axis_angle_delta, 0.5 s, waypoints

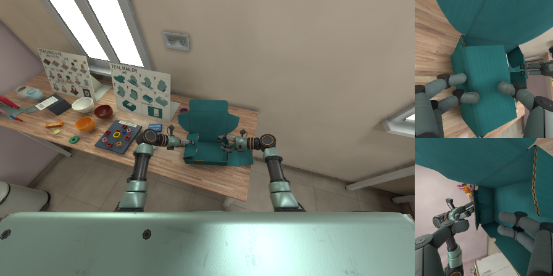R 487 -62 114, 23 91 -34, -4 -34 -94, 44, tips 0 -32 129, 12 30 131, -12 29 130. L 499 98 84, 28 -68 -68, -28 -74 62, 38, tips 0 31 130, 12 -35 132, -12 -14 118. Base. Head 0 57. Camera 115 -1 739, 54 0 -84, 0 -100 0

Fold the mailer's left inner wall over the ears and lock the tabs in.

right position: -0.6 -0.1 0.2; rotation: 0.00 -0.98 -0.22 17.9; gripper: 4.5; thumb: 0.0 0.0 0.0; index: 0.0 0.0 0.0; middle: 0.0 0.2 0.1
left position: 0.0 0.0 -1.8; rotation: -0.81 -0.08 -0.58 0.7; gripper: 5.0; thumb: 0.0 0.0 0.1; index: 0.0 1.4 -0.4; middle: 0.0 -5.0 1.2
base: 0.0 0.0 0.0
